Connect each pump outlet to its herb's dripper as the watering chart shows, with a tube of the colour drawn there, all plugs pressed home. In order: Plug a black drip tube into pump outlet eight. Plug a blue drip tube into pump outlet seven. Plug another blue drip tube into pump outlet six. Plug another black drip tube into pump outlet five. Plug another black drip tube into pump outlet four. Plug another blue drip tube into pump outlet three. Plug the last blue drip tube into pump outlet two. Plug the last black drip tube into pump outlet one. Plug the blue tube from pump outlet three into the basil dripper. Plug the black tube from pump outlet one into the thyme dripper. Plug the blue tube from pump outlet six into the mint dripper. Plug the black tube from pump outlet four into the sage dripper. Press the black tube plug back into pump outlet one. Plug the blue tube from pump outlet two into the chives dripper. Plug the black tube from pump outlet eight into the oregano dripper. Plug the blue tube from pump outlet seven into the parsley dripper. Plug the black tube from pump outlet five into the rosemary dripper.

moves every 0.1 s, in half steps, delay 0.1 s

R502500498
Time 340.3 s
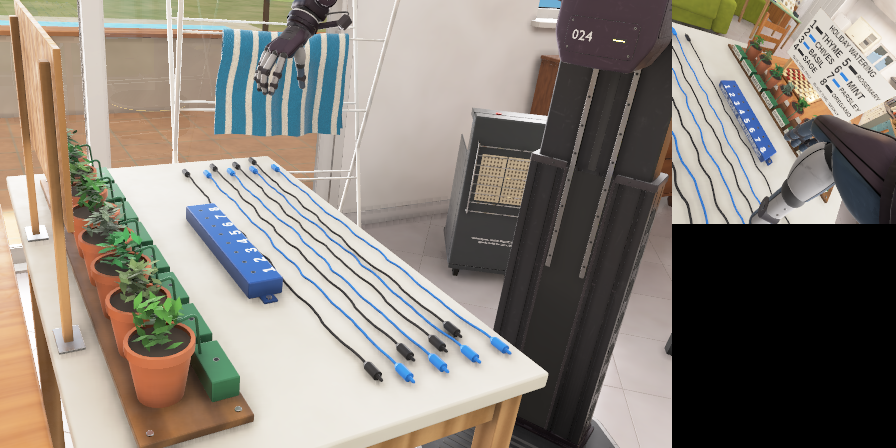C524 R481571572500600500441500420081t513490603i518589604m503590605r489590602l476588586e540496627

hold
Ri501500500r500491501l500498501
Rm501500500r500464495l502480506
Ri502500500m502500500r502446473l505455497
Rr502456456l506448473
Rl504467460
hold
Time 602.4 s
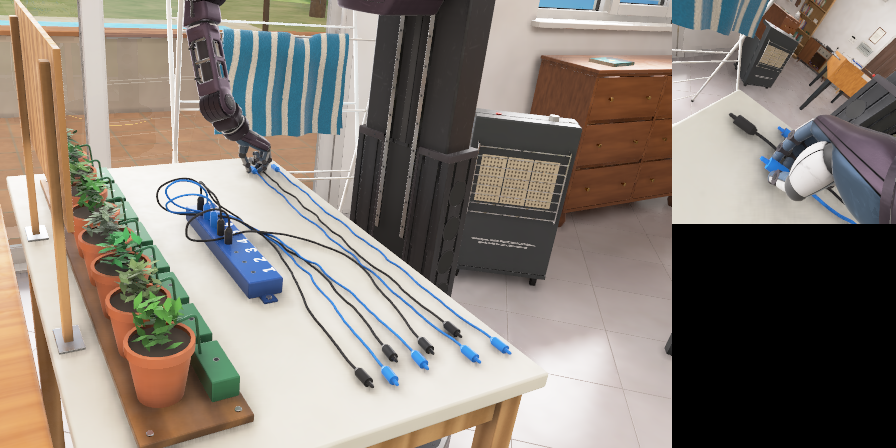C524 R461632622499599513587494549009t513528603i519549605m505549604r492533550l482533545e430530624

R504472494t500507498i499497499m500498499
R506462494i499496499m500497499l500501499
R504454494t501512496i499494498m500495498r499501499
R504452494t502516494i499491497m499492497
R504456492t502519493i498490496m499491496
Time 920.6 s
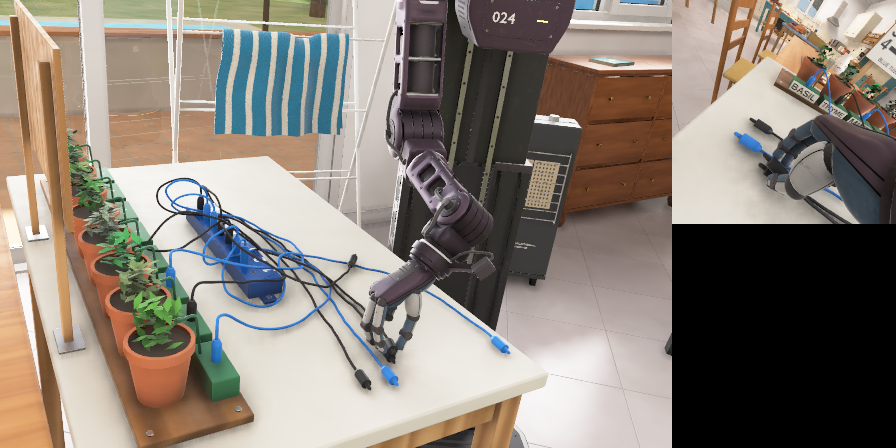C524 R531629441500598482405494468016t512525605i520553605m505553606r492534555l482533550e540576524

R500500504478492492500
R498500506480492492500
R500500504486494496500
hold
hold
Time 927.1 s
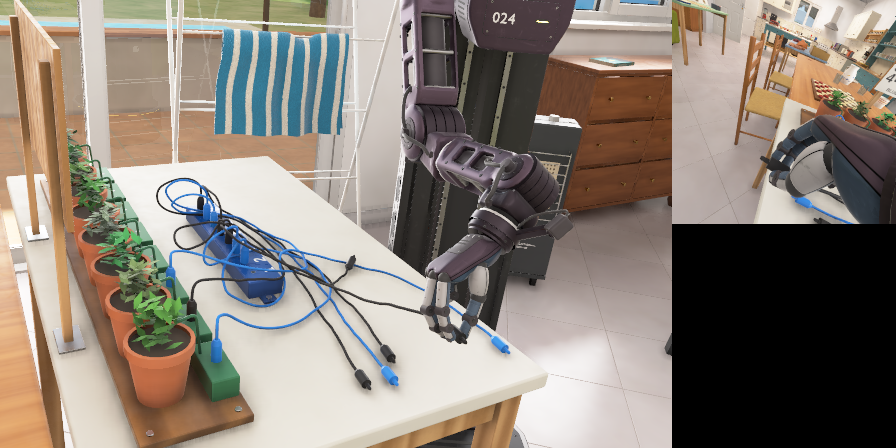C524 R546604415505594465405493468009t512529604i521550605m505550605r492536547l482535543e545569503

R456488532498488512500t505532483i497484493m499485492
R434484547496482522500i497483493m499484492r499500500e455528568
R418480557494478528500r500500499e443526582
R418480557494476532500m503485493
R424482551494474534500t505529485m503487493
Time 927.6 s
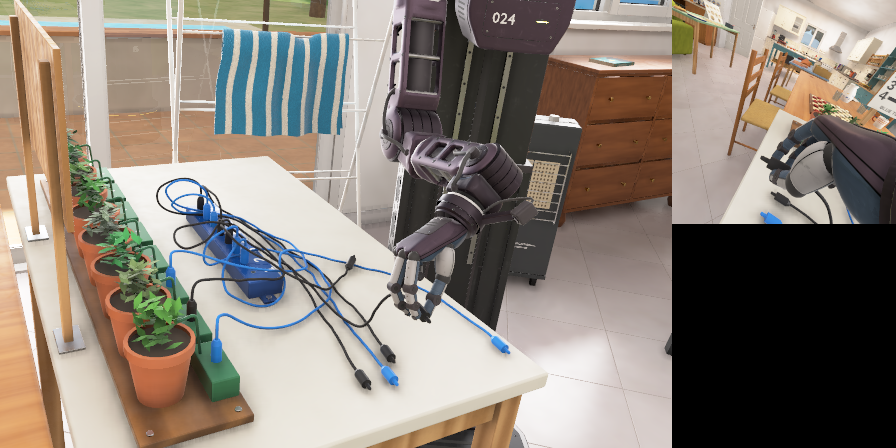C524 R531601424495593463413478456007t512530604i520551605m501549605r491536547l482535543e532575518

R436488545494476534500t504527487i497484493
R442490542494476534500t503523490i498487495m498488494e439498566
R446490538496478534500t503520492i499488496m501490495e453496564
R448490536496478536500i499487495
R452492534498480538500t502519492i498489495m500491495
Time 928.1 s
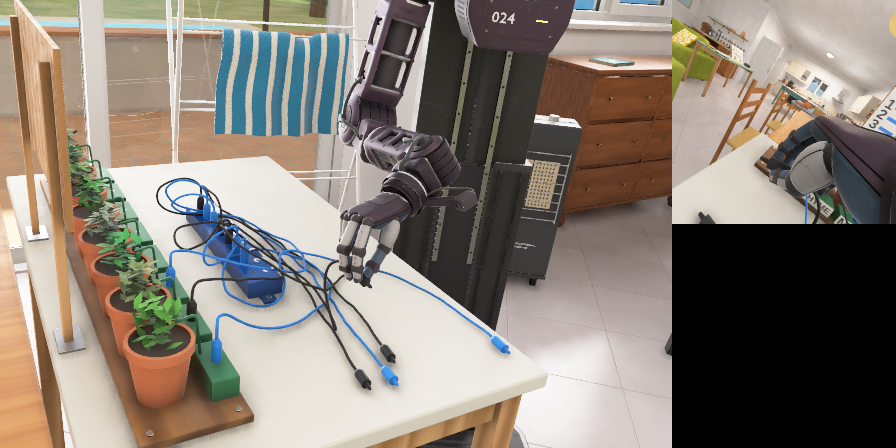C524 R514598435477587456434453441008t512530604i520550605m505550605r492536547l482535543e517574535

R454492532498480538500t502518493i498490496m500492496
R456494530498482536500t502517494i498491497
R458494530500482536500t503521491i498489496m500490495
R458494528502482538500t504523490i498488495m499489494
R458494528504482538500
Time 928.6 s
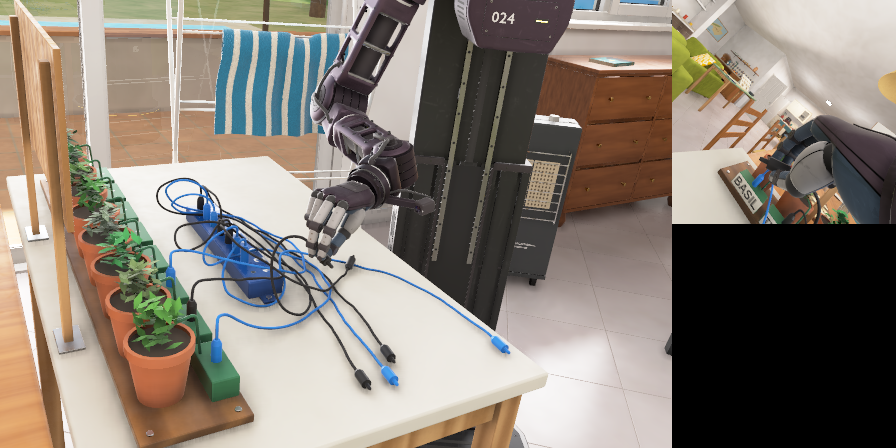C524 R503596442461577450459437434008t512530604i520550605m506550605r492536547l482535543e506570543

R458496528504484538500t504522491e448468526
R458496528504484538500t504523490
R458496528506484538500t504525489i497487495m500488494
R458496528508486538500
R458496528510486538500
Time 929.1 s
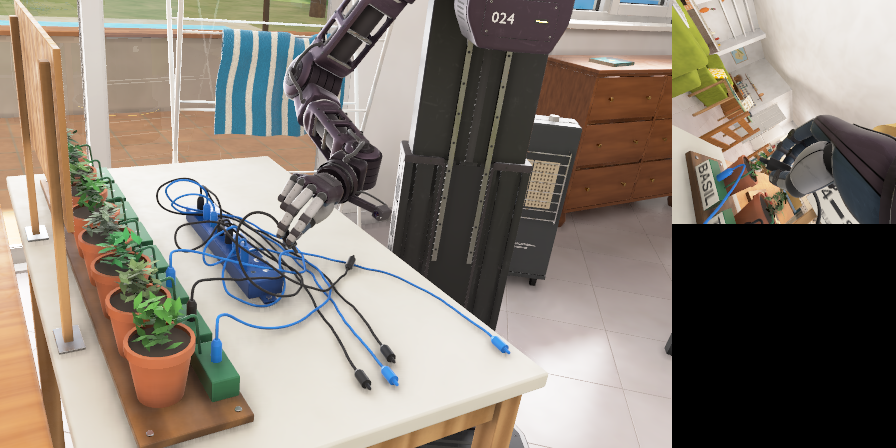C524 R492594449445564446492431428008t512530604i521550605m505549605r492536547l482535543e494562550

R458496528510486536500
R456496528512484536500t504524489i497488495m499489494
R454494530514484536500t504523490m499489495
R452494532514484536500
R450494534514486536500e452440506
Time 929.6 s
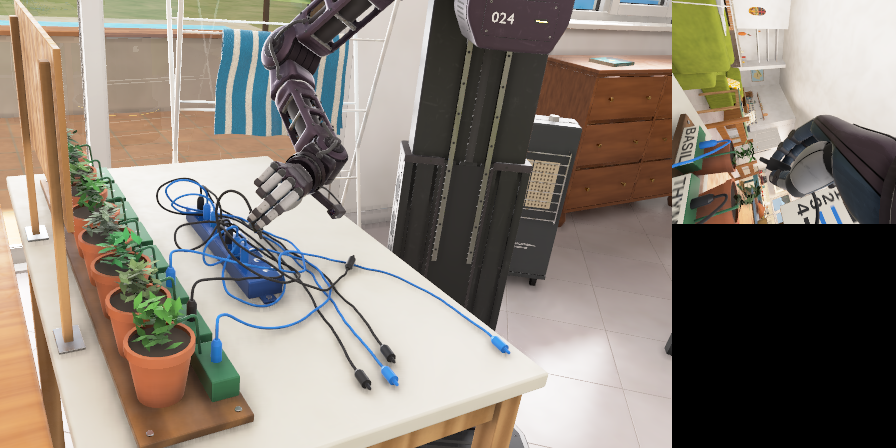C524 R480593456434549443523441422008t512530604i519550605m505550605r492536547l482535543e483551555

R448494536516486536500
R444494536516484534500
R438494539518484534500
R432496543518484534500e456422486
R426504549518484534500t504522491i499488496m499490495e460426478
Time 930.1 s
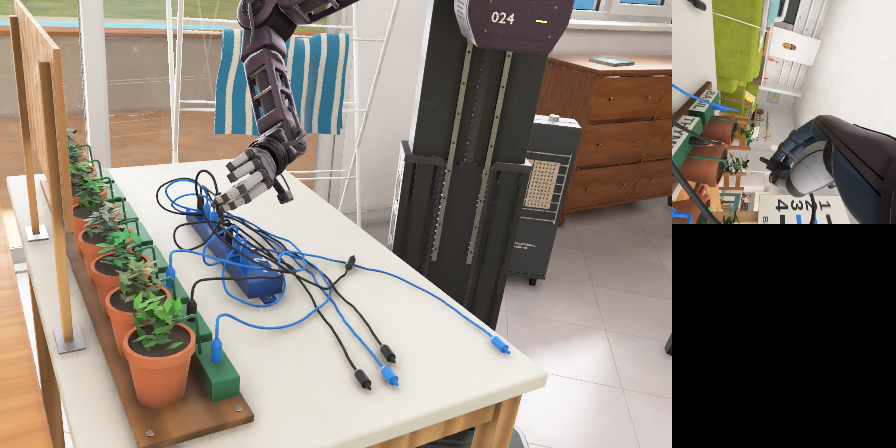C524 R465591466430536439549463421008t512530604i519550605m505549605r492536547l482535543e471534556

R420516553518484532500
R418538555518484530500
R422556553516486528500t504521492i498489496
R436564543514488522500t504520492m500491495
R454564534510492516500t503519493i498490496
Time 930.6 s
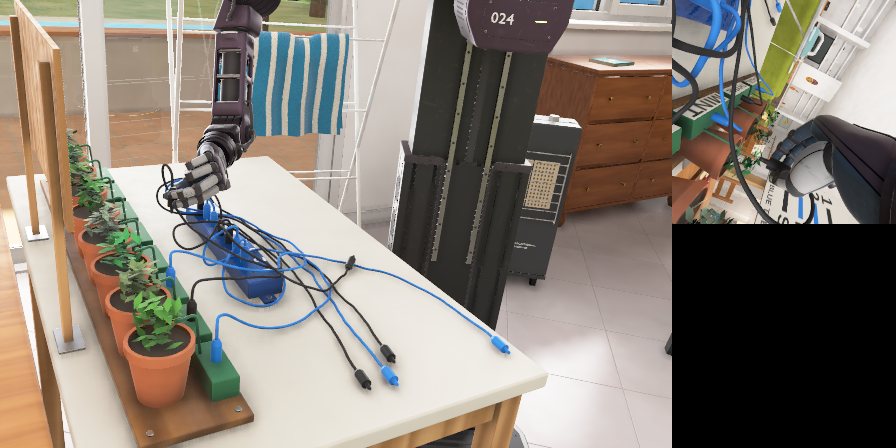C524 R443599480431526433568493427008t512530604i521550605m504549605r492536547l482535543e467527553

R472552522506496508500t503518493m500492496
R486538514t503517493i498491496
R494520506502500500500i498491497
Rt503519493i498490497
Rt503523490i497488495m500490495
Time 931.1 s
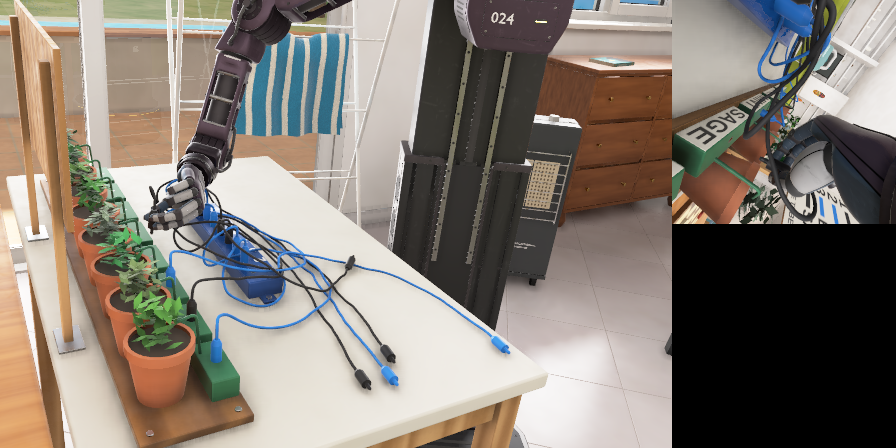C524 R438609485432525432571499429008t513529604i520550605m504549605r492536547l482535543e470535551

Rt503524489i497486494m500489494
Rt503523490i497487495
hold
Rt504524489i498487495
R502496498
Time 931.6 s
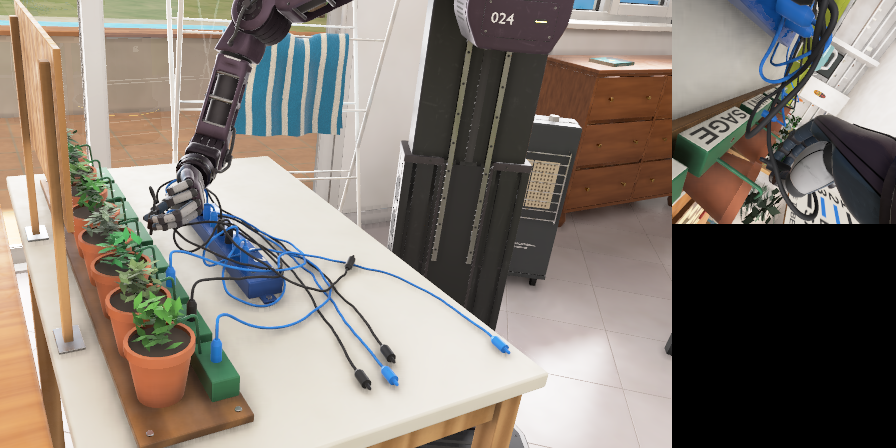C524 R438609485432526432570499429008t512530604i519550605m505549605r492536547l482535543e470535552

hold
Rt504523490i498487495m500490495
hold
Rt503523490i498488496
hold
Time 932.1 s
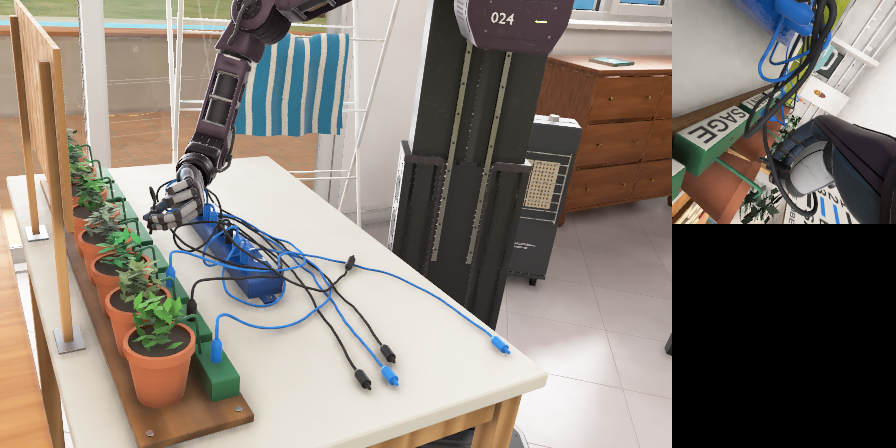C524 R438609484432526432570499429008t512530604i520550605m505549605r492536547l482535543e470535552

R500504498502500494500t503521491i498489496
R500510498508500482500t503520492m499490496
R500518496508502478500t503519493i498490496m499491496
R502526496t502518494i498491497
R502528498t502517494m500492496
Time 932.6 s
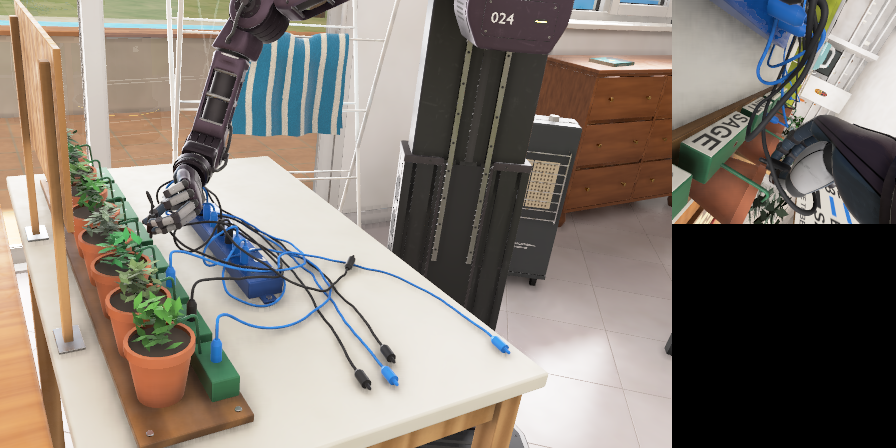C524 R437612484434535433570495428008t512529604i521550605m505550605r492536547l482535543e470536550

R502524500t502516494i498492497
R502518500500500500500t502514495i498493498m500493497
R504512500t502512496i498494498m500494498
R504506498
Rm500494497
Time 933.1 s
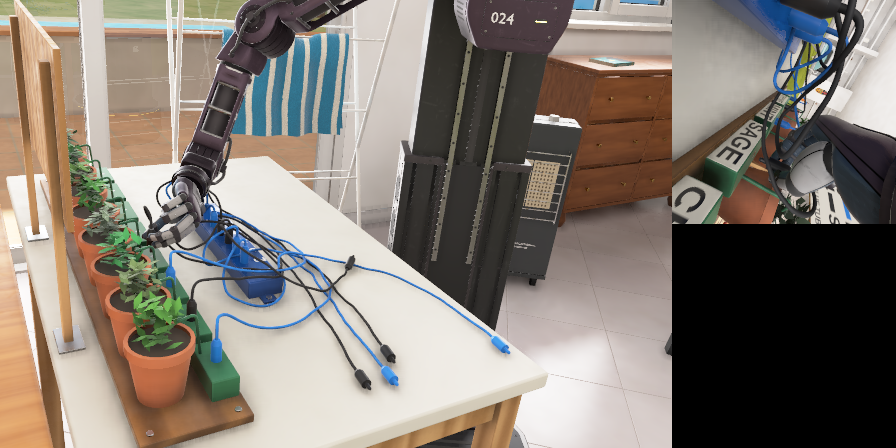C524 R437617484435536433570494429009t512529604i520550606m505550605r492536547l482535543e472540548

R502500500
hold
hold
R504500498504500498500
R506502500506498498500t501514496i499493498m499493497
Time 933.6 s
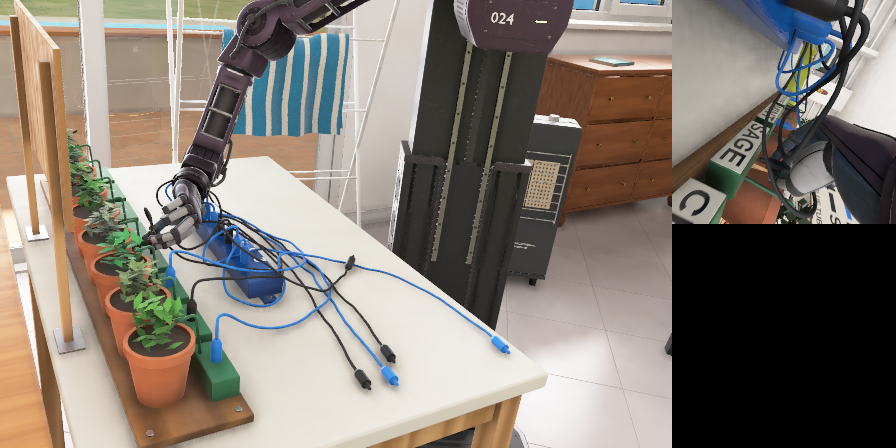C524 R437617484435536434570494428009t512529604i520551606m505550605r492536547l482535543e473541548

R506502500506498498500
R504504500
R502504498t502512496m500494497
R502504498t501510497i499495498m500495498
R502504500t501507498i499496499m500496499
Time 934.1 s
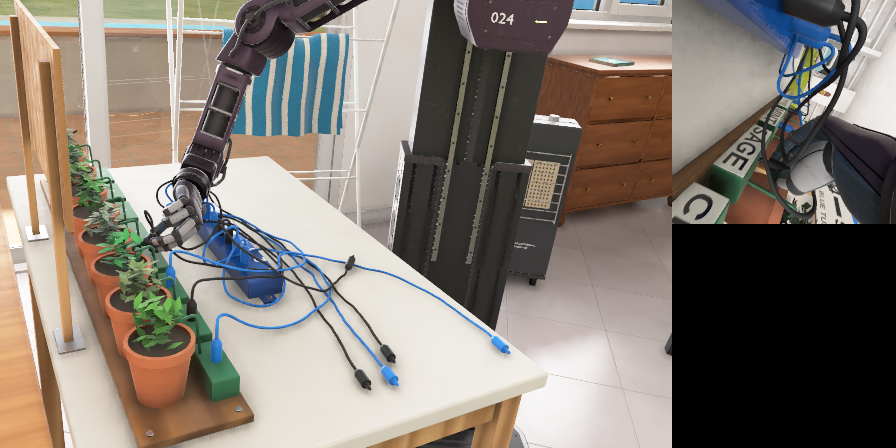C524 R438618484436539434570496429009t512529605i520550606m505550605r492536547l482535543e472541548

R502504500t501506498i499497499m500497499r500500501l500500501
R502504500i499496499r500499502
R502506500l500499502
R502506500t502508498m500495498r500499502
R500506500t503511497i499494498m500494497r500500501
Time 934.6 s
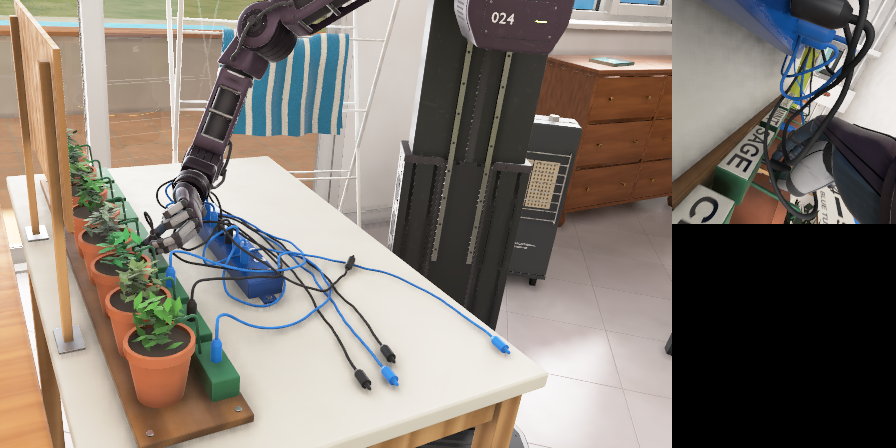C524 R438620484436539434570495429010t510529605i520551606m505550606r492535549l482534545e473542547

R500506500t503513496i499493498m500493497r500501499l500501499
hold
Rr500501498
R502504500l500501499
hold
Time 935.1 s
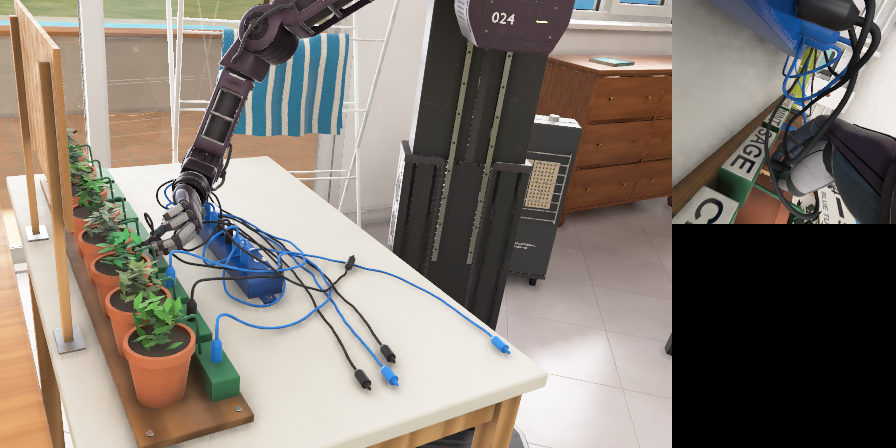C524 R438620484436539434570495429009t510529604i520550606m505550606r492536548l481535544e474543546

Rt503511497i499494498m500494498
hold
Rt503509497i499495498m500495498l500499500
R502500500t503503499i500499499m500499499r500498502l501498502
R502498500t502497500i500503500m500503499r500497504l501498505
Rt502495500i500504500m500505499r500499504l501498506
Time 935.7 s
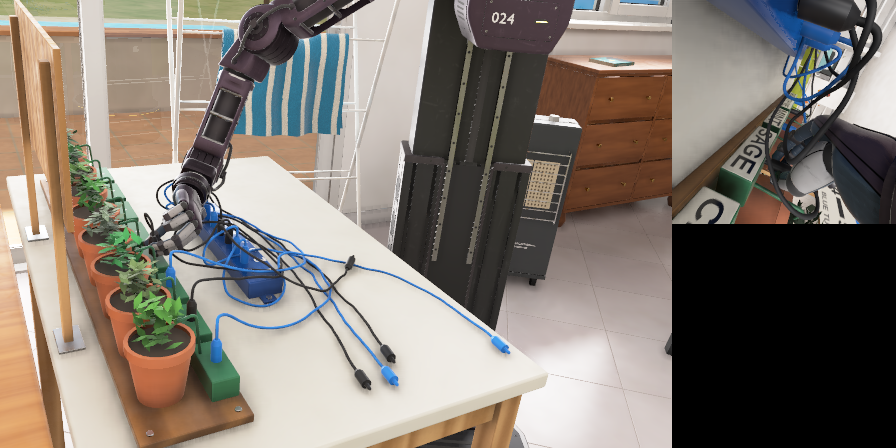C524 R438620484436539434570495429010t511529604i520551605m506551606r492535549l482534544e474543547

R500496498504506496500t502495500i500504500r500499503
R502490496510516490500i500502500r500500502
R504486496516524484500r500500502l500500501
R506486496518528480500r500500502
R504486496518528478500
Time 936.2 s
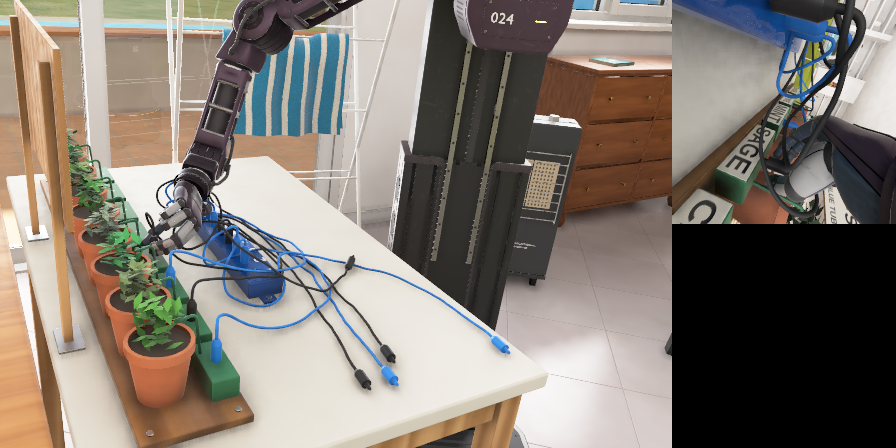C524 R437619484432549445561496421019t513523604i520555605m506555605r492534553l482532550e470535549

R506486496518528478500r500500502
R506486496516528476500e488470510
R506486496516530476500
R502486494514528476500
R502488494512528476500
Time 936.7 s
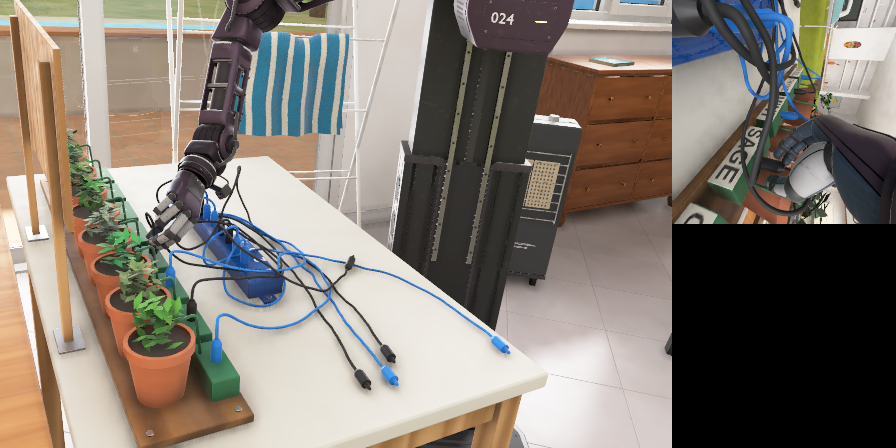C524 R438617485433567467542497409020t513523604i520555605m506555605r492534555l482533550e467529551

R500490496510528476500
R500490496508528476500
R500492496506530476500
R500494496506530474500
R500496496506526478500
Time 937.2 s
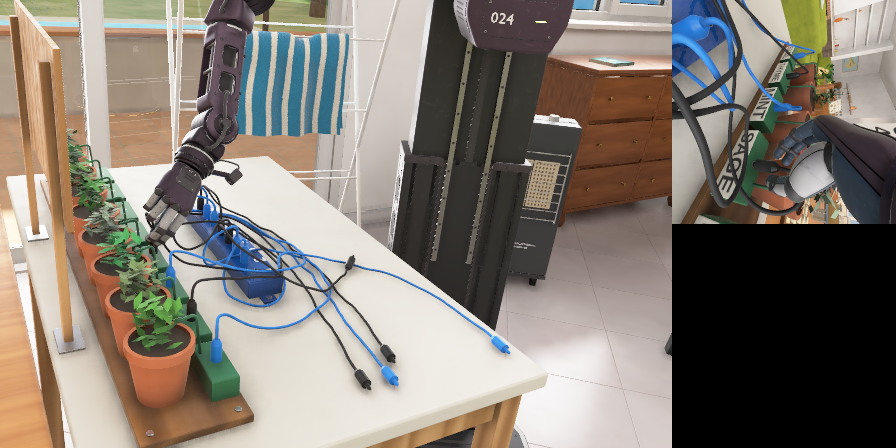C524 R438615484445583490515499401020t513523604i520555605m506555605r492534556l482533550e463520545

R500498496504520482500
R500498498502514488500
hold
hold
hold
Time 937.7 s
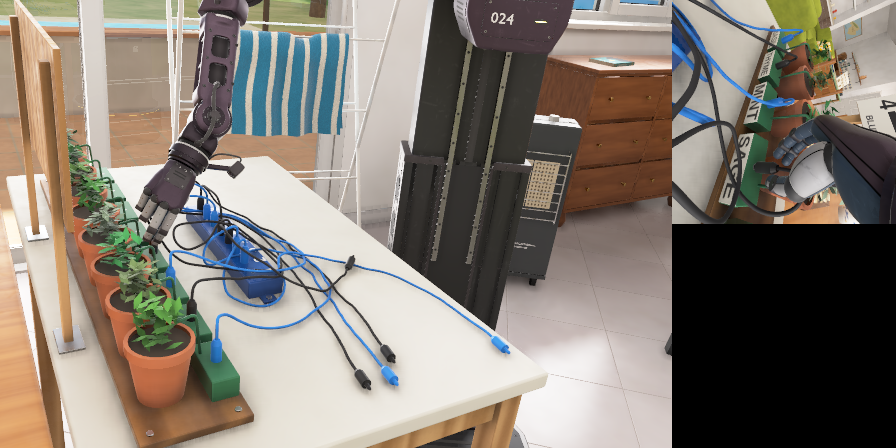C524 R438615484454589499503500400020t513523604i520555605m506555605r492534556l482533550e462518542

hold
R502500500t500505500i500495500m500496500
R502502502
Ri500494500m500496500
Rt500504500i500496500m500496500
R502500500t500503499i500497499m500499500
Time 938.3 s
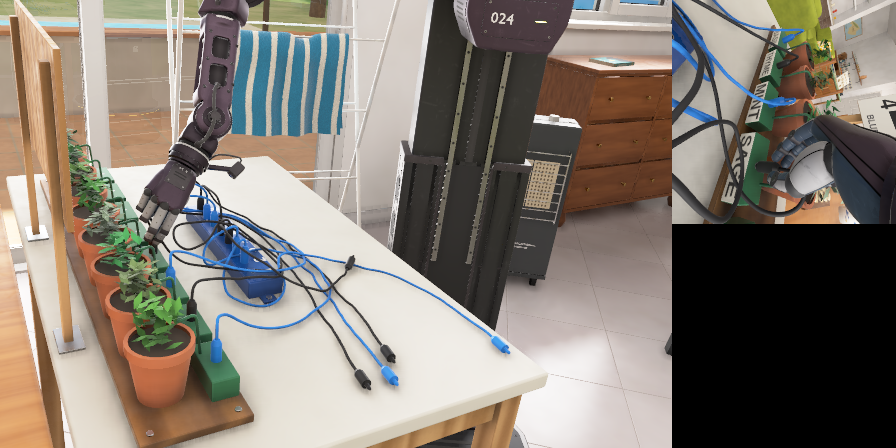C524 R438615484454589499503500400009t513528604i520549606m506551605r492534556l482533550e462518543

R502504500t501518493i498491496m499492496r500500498l500501499
R504506500t504529485i497485493m499487493l501500498
R504508500t503523489i498488495m499489494r500500497
R504512502t504525487i497487494m499486492l501500498
R502514504t504527485i496485493m499482490r500500498l500500498
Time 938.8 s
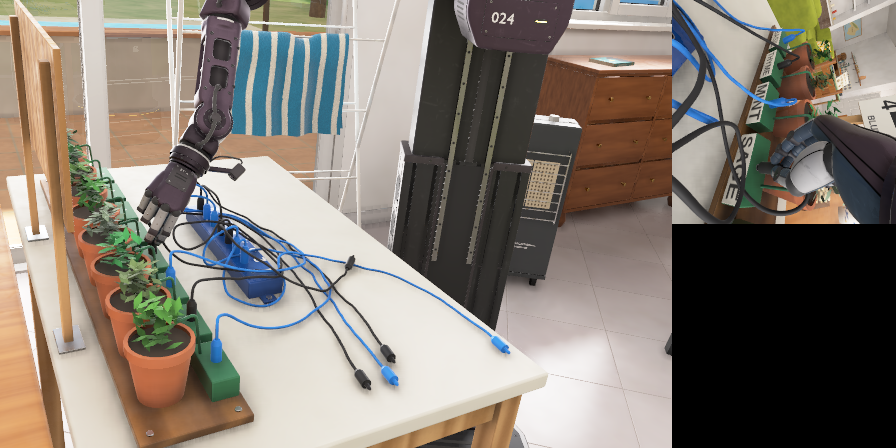C524 R438616484454589498503499400000t512535602i520546604m504550605r492534553l483533548e462520543

R502514504t505528483i496484492m500480488r500500498l500500498
R500514502t507532478i496480490r500500498l500500498
Rt506530480i496480490r500500498
R498512502t506529482i496481491m501480489r500500498l500501498
Rt505526484i496483492m501481490r500500498
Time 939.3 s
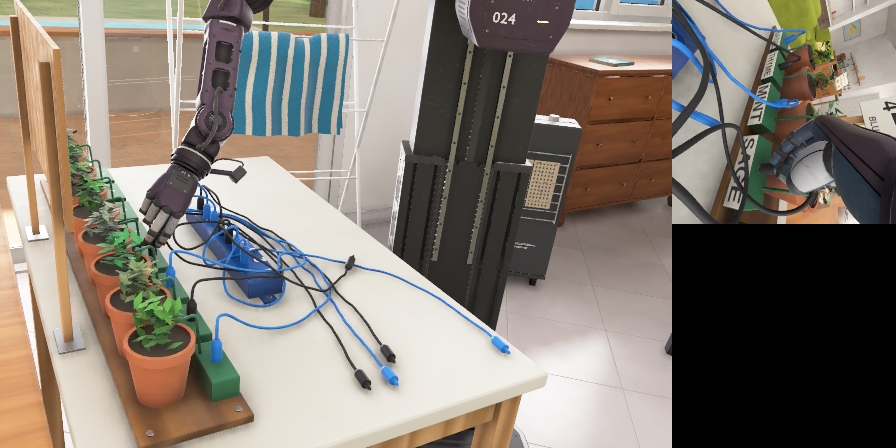C524 R439617484454589498503499400000t512538601i520545605m503551605r492534550l482533545e463521544

R496512504t504523487i496486493m501482491
Rt504519491i497488495m501484493r499501498l500501499
R496512504t504516493i497489496m502486494
Rt503512495i497493497m502488495l500501499
Rt502507498i498496498m501489496r500501500
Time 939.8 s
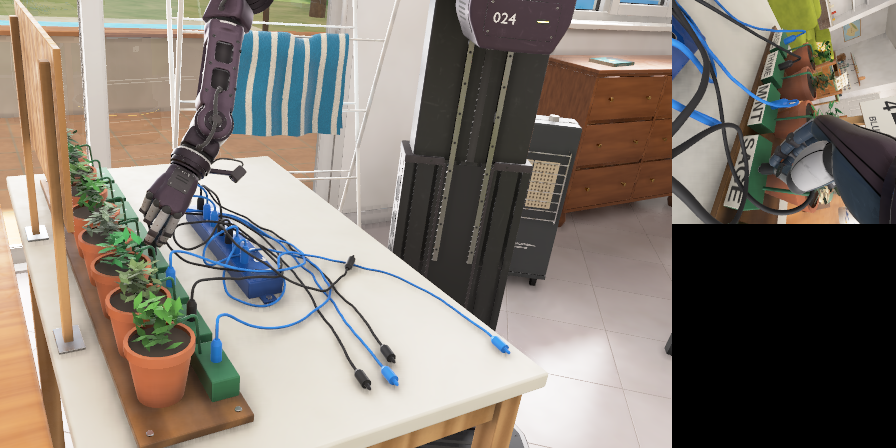C524 R439617484454589498503499400000t511537602i520543605m505553606r491535548l482535543e463521544

R496512504t502502500i499499499m500492497
Rt503501500r500501501l500499501
Rt503502500i500499500r500500502l500499502
R498512506
R498512508t504505499m500493498r500500502
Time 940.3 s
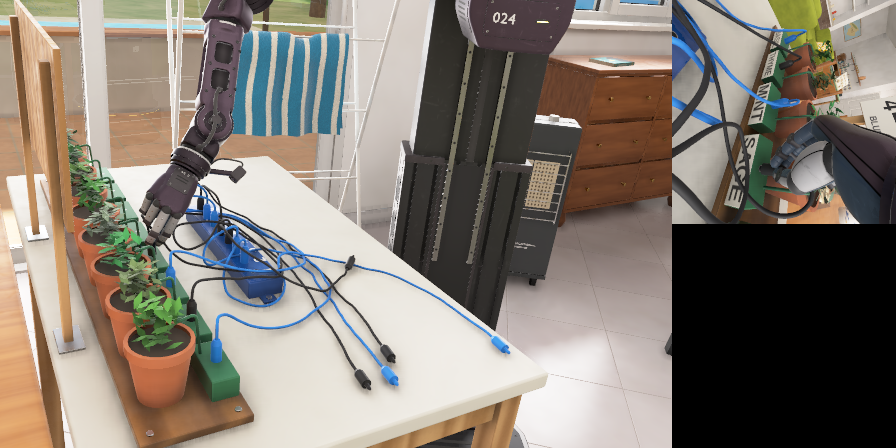C524 R438617484454589498503499400001t509534603i519542604m505552606r492535549l482534545e463521544

R498512508i500501500l501500501
R498512508r500500501l501500501
R500514508
R500514506i500499500
hold
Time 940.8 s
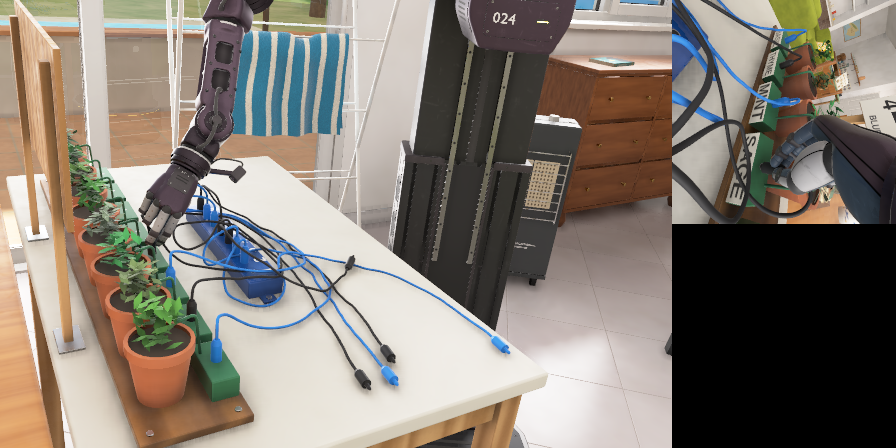C524 R438617485454589498503499400001t510534603i519543604m505552606r492535551l482534546e463521544

R498514504m500494498
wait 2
R500514504
hold
R502514502
R502516502
hold
R500514502
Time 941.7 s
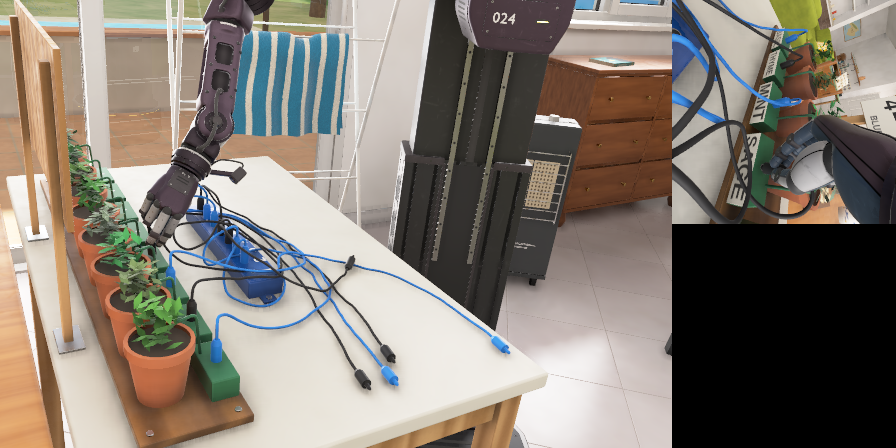C524 R439618485454589498503500400002t512533604i520542604m505552606r492535551l482534546e463522544

Rt499505498m499491497
R498504502500500500500t499506497i499499499r500500499
R498504502t498508497i499498499m499491497l500500499
Rt499509497m500490497r500500498
Rt499510497i499497499
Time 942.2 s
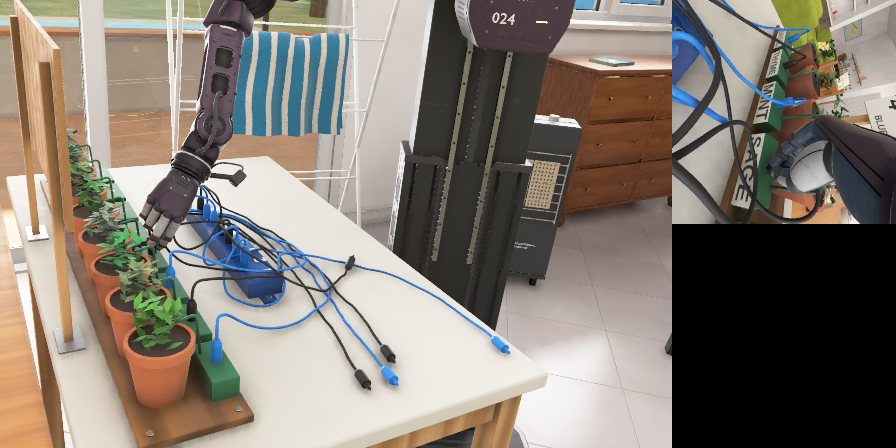C524 R439619485454589498503500400000t513534603i519542604m505552606r492535550l482534545e464523545

Rt499510496m500489496
Rt499511495i499496498
R498502502t499506498i500498499m500494498
R498500502t500499500i501500500m499500500
Rt500498500i500503500m500502500
R498500502t500496500i500505500m500504500
R498492500t499492500i500509500m500505499r500500502l500500501
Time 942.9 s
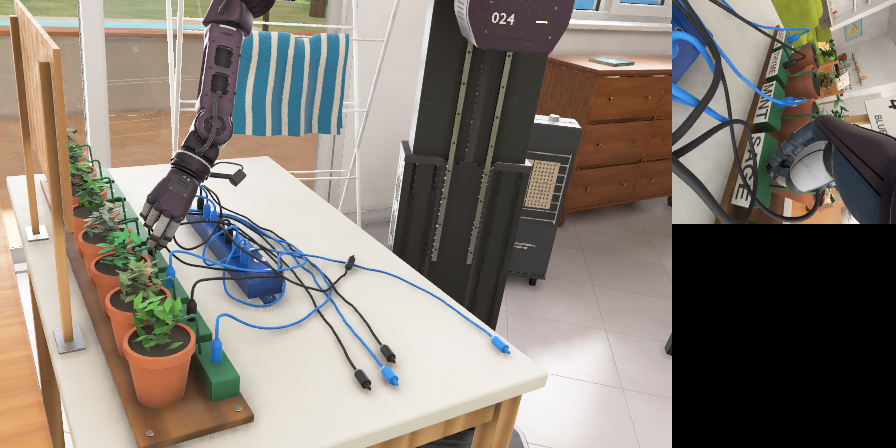C524 R439619485455589498503500400005t513533603i519544604m506555606r492535549l482534545e463523545

R496476496t500491501i501510501r500499504
R498474494t500494501i500510502m500501499
R502484496t500497501i500505502m500497500r500499504l500500501
Ri500501501r500500502l500500501
Ri500499500r500500502l500500501
